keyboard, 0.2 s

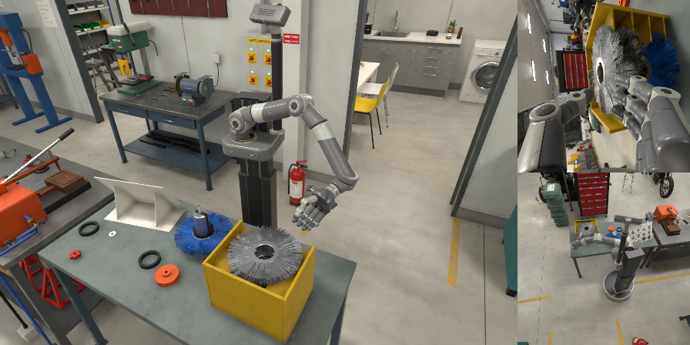R 131 900 1011, -78 32 -54, 26 95 18, 31, tips 0 -28 176, 30 26 178, 0 26 178, -30 26 178. Base. Camera 1192, -2 55 84, 100 4 0

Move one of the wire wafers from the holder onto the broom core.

> a8 f33 s6 k2 j3
